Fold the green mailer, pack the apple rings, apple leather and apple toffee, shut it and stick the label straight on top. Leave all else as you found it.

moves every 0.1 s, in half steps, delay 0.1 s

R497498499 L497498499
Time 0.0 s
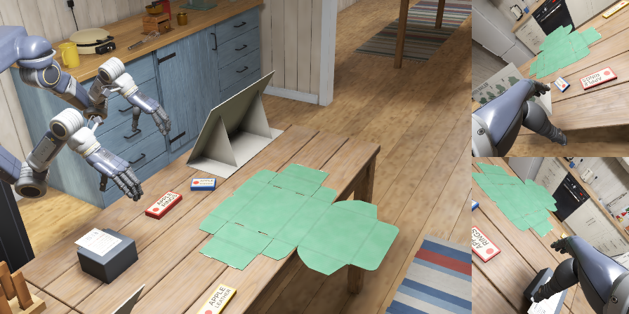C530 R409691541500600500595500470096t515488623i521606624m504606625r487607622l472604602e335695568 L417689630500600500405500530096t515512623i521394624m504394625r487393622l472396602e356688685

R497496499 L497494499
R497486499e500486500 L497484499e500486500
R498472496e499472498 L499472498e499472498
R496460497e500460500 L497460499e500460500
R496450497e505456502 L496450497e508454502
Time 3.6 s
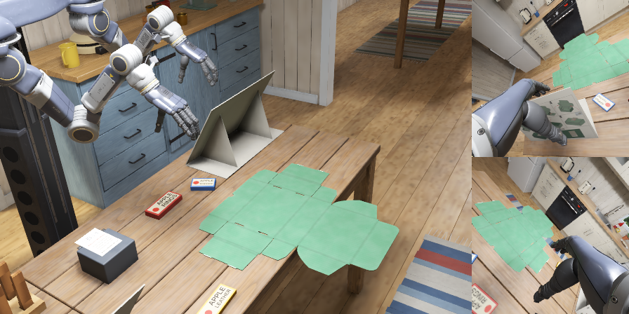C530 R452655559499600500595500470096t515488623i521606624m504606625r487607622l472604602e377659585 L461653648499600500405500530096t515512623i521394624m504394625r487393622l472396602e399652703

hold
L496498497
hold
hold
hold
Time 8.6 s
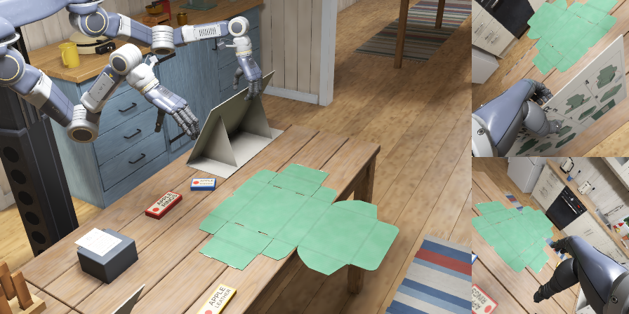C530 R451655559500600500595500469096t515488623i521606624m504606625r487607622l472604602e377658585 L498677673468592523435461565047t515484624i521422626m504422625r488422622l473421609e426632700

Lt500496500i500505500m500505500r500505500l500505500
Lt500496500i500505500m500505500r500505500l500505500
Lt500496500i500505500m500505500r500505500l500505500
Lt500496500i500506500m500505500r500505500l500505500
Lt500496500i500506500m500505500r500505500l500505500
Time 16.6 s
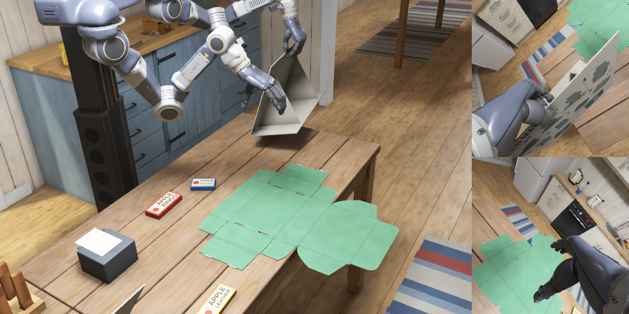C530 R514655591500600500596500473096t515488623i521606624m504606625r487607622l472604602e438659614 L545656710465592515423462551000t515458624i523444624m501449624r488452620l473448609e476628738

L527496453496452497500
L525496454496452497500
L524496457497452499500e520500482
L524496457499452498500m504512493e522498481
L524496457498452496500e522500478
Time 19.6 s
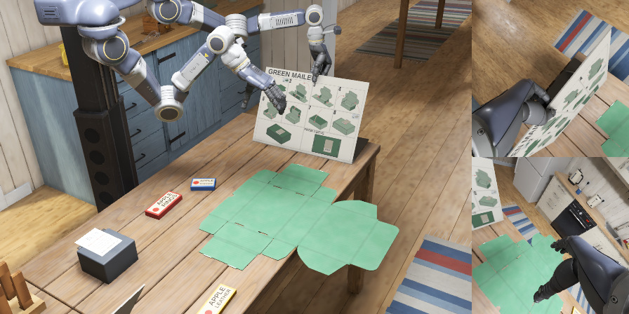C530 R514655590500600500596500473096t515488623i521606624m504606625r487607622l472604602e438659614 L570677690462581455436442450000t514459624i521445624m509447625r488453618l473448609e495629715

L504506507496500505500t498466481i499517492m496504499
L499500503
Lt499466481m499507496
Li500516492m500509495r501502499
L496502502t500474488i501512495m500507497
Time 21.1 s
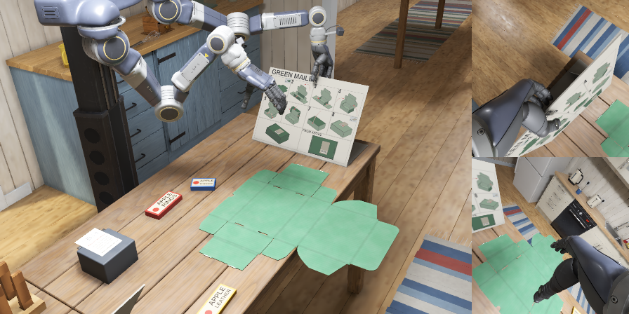C530 R514655591500600500596500473096t515488623i521606624m504606625r487607622l472604602e438659614 L571675692460579454437440451045t514485624i520422625m504427625r488427622l472423610e496627714

L518434524
L518428524r500497500e522440495
L512422518e517440498
L499422507
L472446474
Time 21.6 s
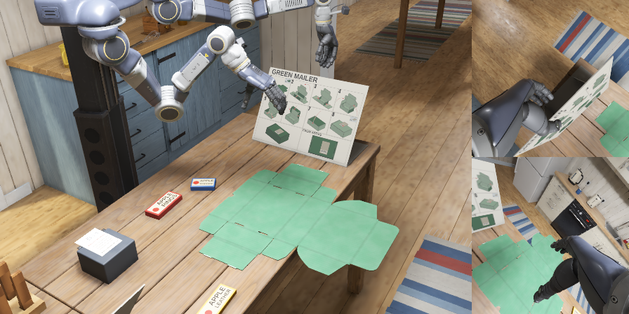C530 R514655590500600500596500473096t515488623i521606624m504606625r487607622l472604602e438659614 L575656697460579454437440451047t515484625i521422625m504422625r487422622l473420609e501613714

L443474442
L428492428501502497500
L429496425500506496500
L437498427501514493500e479540507
L448498435500522488500e482530505
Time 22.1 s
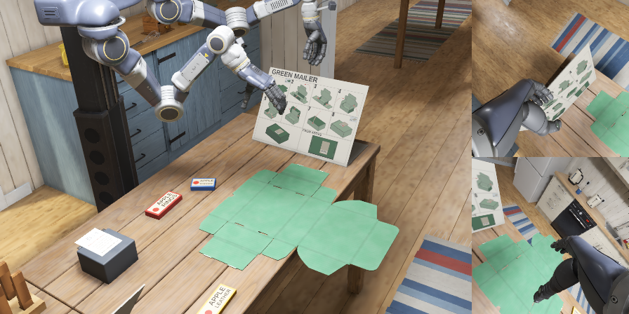C530 R513655590500600500596500473096t515488623i521606624m504606625r487607622l472604602e438659614 L559653680462581457432443454047t515484625i521422625m504422625r487422622l473420609e494626719

L460496444500532484500e486524503
L469494453500540479500
L476492456500544475500
L478490460502544474500
L478492460502544474500
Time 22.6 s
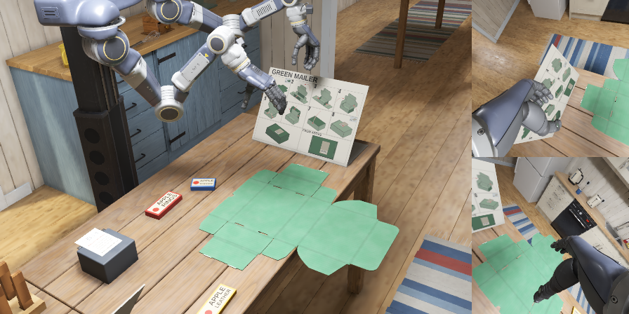C530 R513655590500600500596500473096t515488623i521606624m504606625r487607622l472604602e438659614 L552651668466589471410460483047t515484625i521422625m504422625r487422622l473420609e490632721

L478492460502546474500
L478492460502546474500e488512507
L478492460500544475500e486512508
L478492460500544475500e487514505
L478492460501544472500e488514502
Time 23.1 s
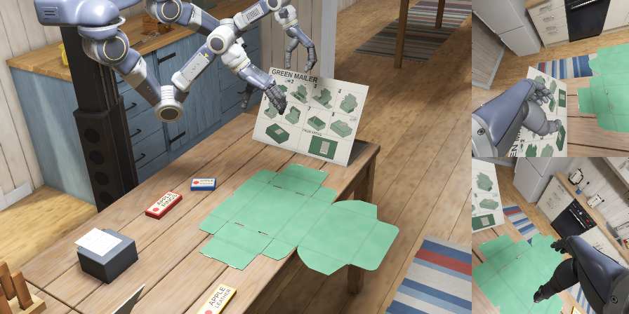C530 R513655590500600500596500473096t515488623i521606624m504606625r487607622l472604602e438658614 L547650658480597484404484524047t515484625i521422625m504422625r487422622l473420609e486636722

L476492461501544472500
L477492462502546474500
L477492462502546474500
L476494461502544474500
L477494462502544474500
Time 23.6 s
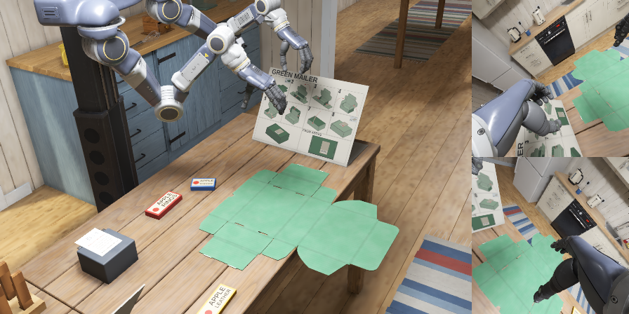C530 R513655590500600500596500473096t515488623i521606624m504606625r487607622l472604602e438658614 L542648648500599490422506562047t515484625i521422625m504422625r487422622l473420609e483640723

L478494464501542477500
L486496478500526484500
L493498492
hold
hold
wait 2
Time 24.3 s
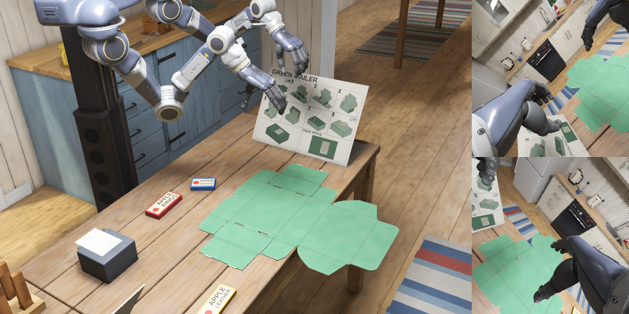C530 R514655590500600500596500473096t515488623i521606624m504606625r487607622l472604602e438658614 L540648643510599489437514576047t515484625i521422625m504422625r487422622l473420609e481642723

R500496500
R504492503503500496500
R507486505505498493500e510498492
R512476509507498492500e516498487
R518468513509496491500e521496484
R523462517511496487500e523494480
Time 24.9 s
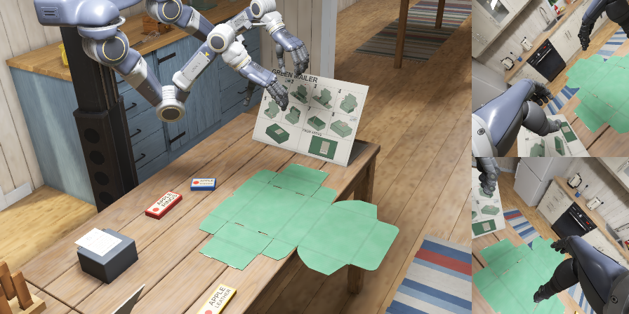C530 R517651593505600504597497474096t515488623i521606624m504606625r487607622l472604602e441658612 L540648643509599489437514576047t515484625i521422625m504422625r487422622l473420609e481642723

R524456519512494484500e526496477
R525450520513492482500e528494473
R524444523514492481500e532492466
R523438526514490481500e533490461
R522434524512486480500e537488455
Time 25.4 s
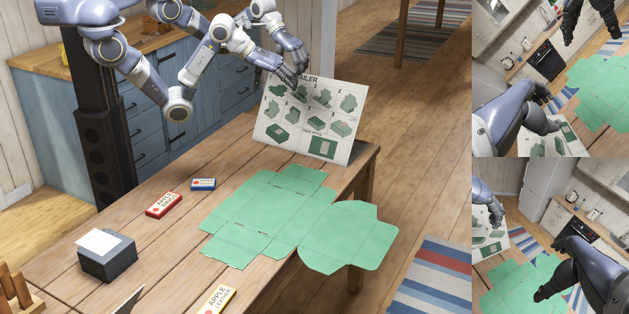C530 R525637599519597516597484480096t515488623i521606624m504606625r487607622l472604602e449656604 L540648643509599489437514576047t515484625i521422625m504422625r487422622l473420609e481642723

R520434523510484481500e534488447
R514434522507484480500e535486439
R511436519505482479500e531486432
R505440518500478479500e527484425
R502448515496476480500e522482419
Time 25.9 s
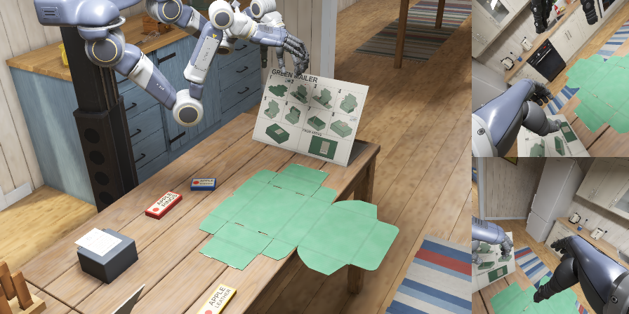C530 R531620606533591525594467494096t515488623i521606624m504606625r487607622l472604602e458652587 L540648643509599489437514576047t515484625i521422625m504422625r487422622l473420609e481642723

R496458514492476482500e516482413
R492472511490476485500e510480410
R487490509488476491500e502478405
R483508507489476497500e492476404
R479526500490478503500e482474402
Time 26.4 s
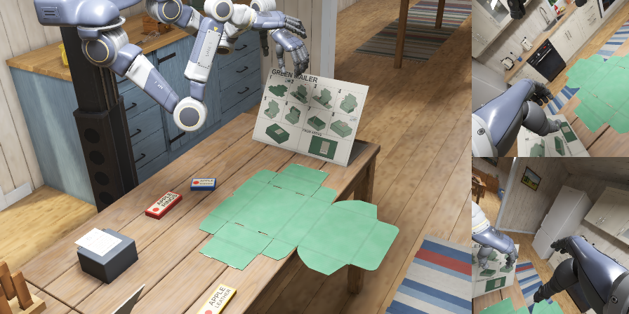C530 R530613610539589525588456519096t515488623i521606624m504606625r487607622l472604602e460646562 L540648643509599489437514576047t515484625i521422625m504422625r487422622l473420609e481642723

R476540493489480509500e474472403
R472552483489482513500e467470407
R473556472492486514500e457470410
R473556460492490514500e453466414
R476552449491494512500e448460419
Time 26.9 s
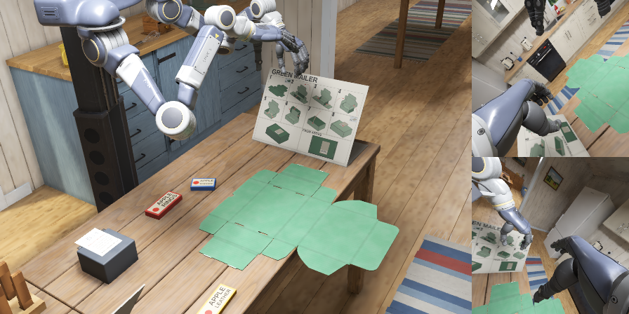C530 R524624606528594522587466536096t515488623i521606624m504606625r487607622l472604602e452639541 L540648643509599489437514576047t515484625i521422625m504422625r487422622l473420609e481642723

R479548441490498510500e445458425
R481542433490500508500e441458434
R482538430492502507500e440454442
R482534430491504505500e440456449
R482532430491506505500e442460457
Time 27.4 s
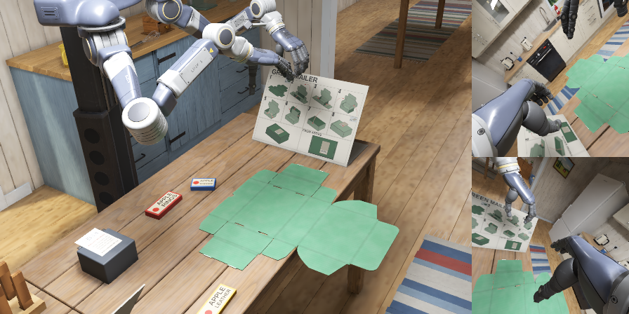C530 R518638588518597513589478540096t515488623i521606624m504606625r487607622l472604602e433626519 L539648643509599489437514576047t515484625i521422625m504422625r487422622l473420609e481642723

R479528434493506504500e444462465
R480526438495506503500e449464473
R479524445495506503500e454468480
R479522454496506505500e462474485
R481518462497504504500e469478490
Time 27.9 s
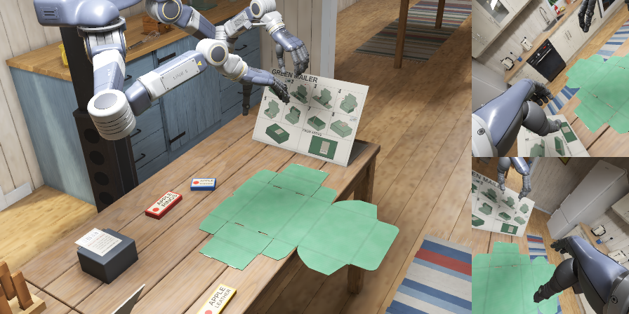C530 R512646570515599506592484536096t515488623i521606624m504606625r487607622l472604602e418617512 L539648643510599489437514576047t515484625i521422625m504422625r487422622l473420609e481642723

R485514469497504504500e475482491
R488508479e484488495
R491504489e492492498
hold
hold
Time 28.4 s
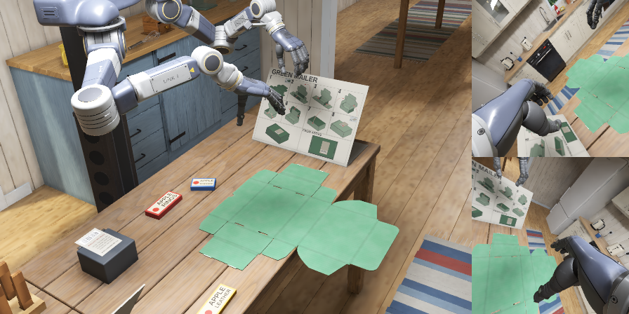C530 R509649564513599505593486533096t515488623i521606624m504606625r487607622l472604602e413614510 L539648643509599489437514576047t515484625i521422625m504422625r487422622l473420609e481642723

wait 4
R496498502
hold
hold
hold
R498504501 L496504502
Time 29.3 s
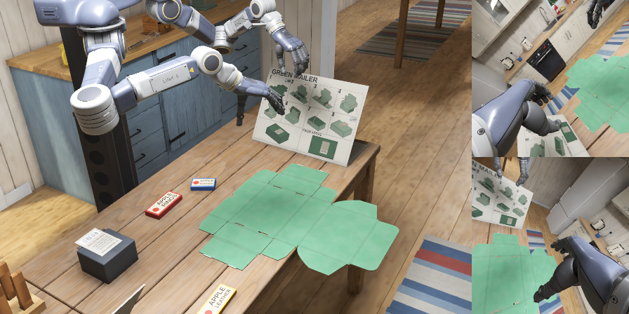C530 R509649564513599505593486534096t515488623i521606624m504606625r487607622l472604602e413614510 L539648643510599489437514576047t515484625i521422625m504422625r487422622l473420609e481642723

R498512501e503514501 L496512502e502508504
R496522502e503524501 L498522501e505518504
R498532501e503534501 L498530501e505530502
R498540501e503540501 L498540501e502540499
R498548501e501548502 L498548501e499546498
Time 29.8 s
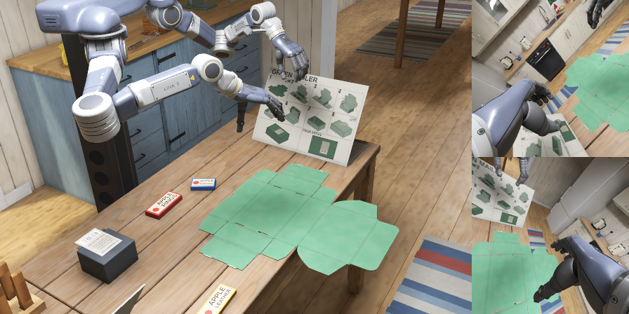C530 R509657564513599505593486534096t515488623i521606624m504606625r487607622l472604602e413621510 L539655643509599489437514576047t515484625i521422625m504422625r487422622l473420609e481649723

R498552501e501550502 L498552501e496548497
R498546501e501546502 L498546501e499544498
R496540502e503542501 L497540499e501540497
R496534502e503538501 L497536499e504538498
R497536499e503538501 L498538501e504538498
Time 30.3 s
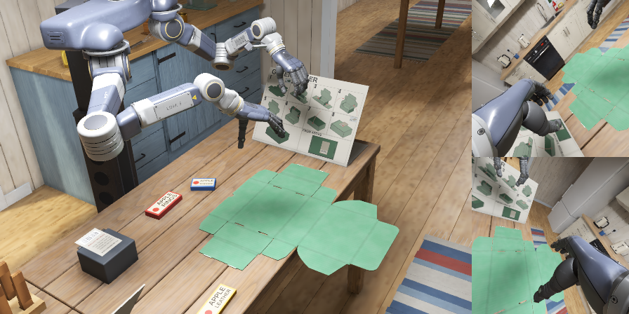C530 R509668564513599505593486534096t515488623i521606624m504606625r487607622l472604602e413631511 L539667643509599489437514576047t515484625i521422625m504422625r487422622l473420609e480659723

R497540499e503540501 L498540501e502540499
R498540501e503540501 L498538501e502540499
R498540501e503542501 L496538502e502540499
R498540501e503542501 L496540502e502540499
R498538501e503540501 L498540501e502540499
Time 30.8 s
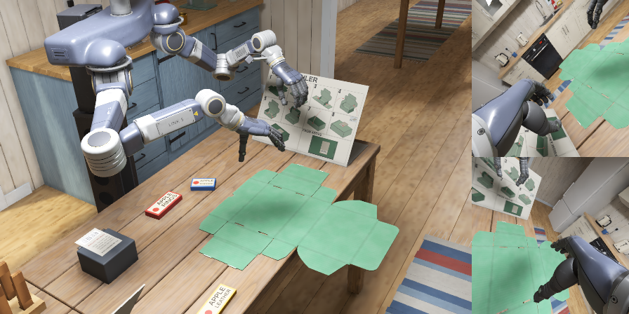C530 R509681564513599505593486534096t515488623i521606624m504606625r487607622l472604602e413645511 L539679643509599489437514576047t515484625i521422625m504422625r487422622l473420609e480672723

R498538501e503540501 L498538501e504540498
R498540501e504542500 L498538501e504540498
R498542501e503544501 L497542499e502542499
R498542501e503544501 L498544501e501542497
R498542501e503542501 L498542501e501542497
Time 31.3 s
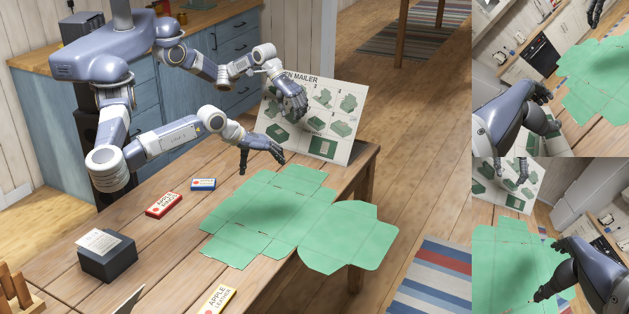C530 R509692564513599505593486534096t515488623i521606624m504606625r487607622l472604602e413656511 L539691643509599489437514576047t515484625i521422625m504422625r487422622l473420609e480684723

R498538501e503540501 L498538501e502540499
R498536501e503538501 L498536501e504538500
R498536501e503540501 L498536501e504538500
R498534501e504538500 L498534501e504536500
R498526501e504532500 L498526501e506532499
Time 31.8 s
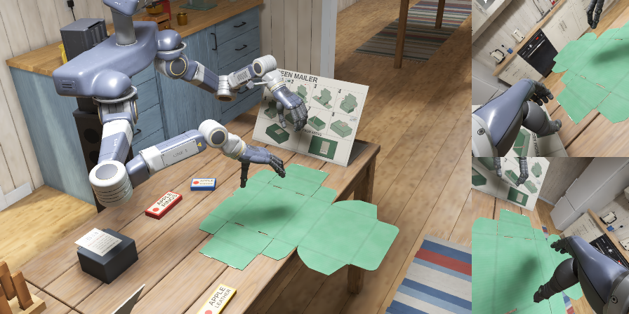C530 R509703564513599505593486534096t515488623i521606624m504606625r487607622l472604602e413667510 L539701643509599489437514576047t515484625i521422625m504422625r487422622l473420609e481695723

R496516502e504520498 L498516501e504520500
R496506502
hold
hold
L498502501
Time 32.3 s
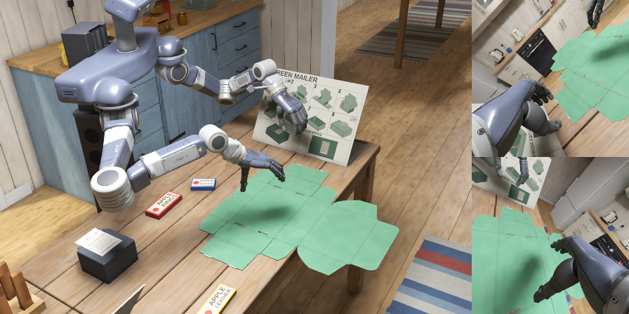C530 R509705564513599505593486534096t515488623i521606624m504606625r487607622l472604602e413670510 L539703643510599489437514576047t515484625i521422625m504422625r487422622l473420609e482697723

hold
hold
Le504474520
Le509446541
Le509434545
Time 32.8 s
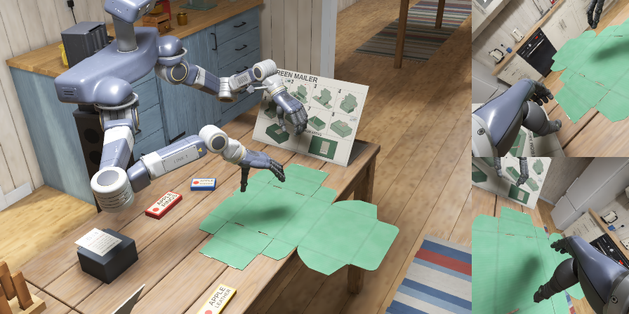C530 R509705564513599505593486534096t515488623i521606624m504606625r487607622l472604602e413670510 L539703643510599490437514576047t515484625i521422625m504422625r487422622l473420609e482692728

Le508428544
Le506424540
Le508422530
Le506418527
Le504418520
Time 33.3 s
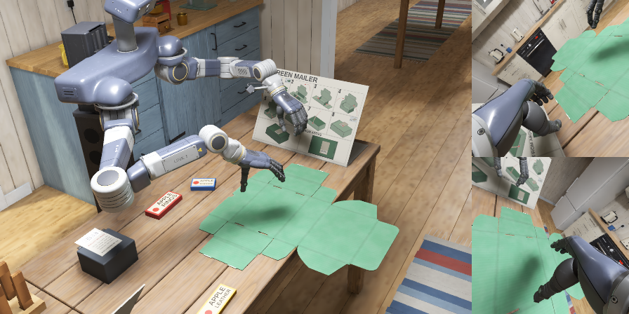C530 R509705564513599505593486534096t515488623i521606624m504606625r487607622l472604602e413670510 L539704643510599490437514576047t515484625i521422625m504422625r487422622l473420609e484670738

Le505412513
Le506412506
Le503426501
Le503456496
hold
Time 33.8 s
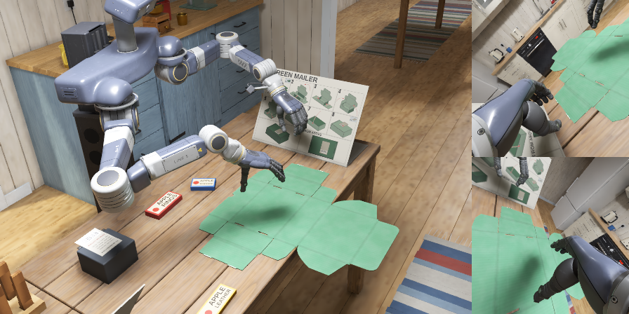C530 R509705564513599505593486534096t515488623i521606624m504606625r487607622l472604602e413669510 L539703643510599490437514576047t515484625i521422625m504422625r487422622l473420609e485650740

hold
hold
Lt514514499i500487500m500487500r500487500l502501501
Lt514520500i500492501m500484501r501484500l502488498
Lt514518500i501484499m501484501r500484499l499486497
Lt513514497i502484497m501483499r498484498l497487496
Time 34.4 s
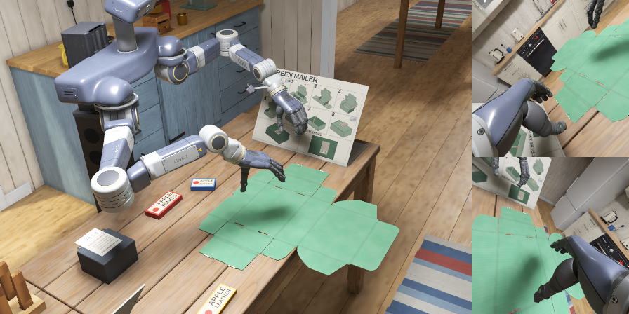C530 R509705564513599505593486534096t515488623i521606624m504606625r487607622l472604602e413670510 L539704643510599489437514576074t528500625i521413626m504409626r488408622l474413608e485650740

Lt514511495i502484497m501483498r498484497l495487495
Lt515508495i502484496m500483497r498484496l495488495
Lt513504496i502484495m500483496r498484494l496488494
Lt514501495i501485493m500484494r498485493l497490494
Lt516499494i501486492m500484493r499485492l497492494
